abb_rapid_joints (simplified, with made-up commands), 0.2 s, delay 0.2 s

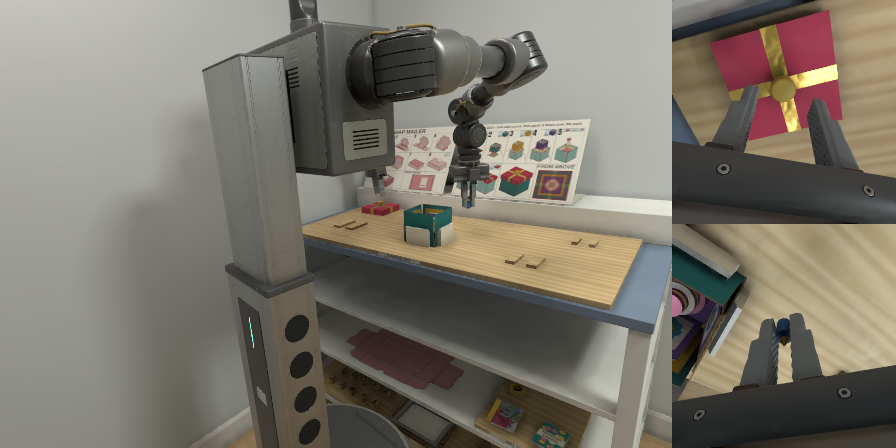R joints 95 6 -117 81 -64 8 112, 558 -84 134, 1 0 -100, 81 -58 0, 12. L joints 89 31 -124 52 -54 19 -82, 664 416 103, 12 -4 -99, -35 -94 0, 44. Torso joints 812. Base. Camera -465 -725 416, 59 76 -27, 78 -62 -8
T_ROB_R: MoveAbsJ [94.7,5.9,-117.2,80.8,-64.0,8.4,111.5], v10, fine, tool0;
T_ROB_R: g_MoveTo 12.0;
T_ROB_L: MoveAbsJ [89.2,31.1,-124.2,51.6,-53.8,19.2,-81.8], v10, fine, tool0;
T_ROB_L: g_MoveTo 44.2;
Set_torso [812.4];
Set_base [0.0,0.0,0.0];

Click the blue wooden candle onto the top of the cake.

T_ROB_R: MoveAbsJ [95.4,-1.5,-111.3,90.2,-68.5,5.2,129.3], v300, fine, tool0;
T_ROB_R: g_MoveTo 0.0;
T_ROB_L: MoveAbsJ [89.7,31.3,-124.2,52.2,-54.2,19.0,-81.7], v20, fine, tool0;
Set_torso [808.8];
Set_base [-0.1,0.0,0.0];
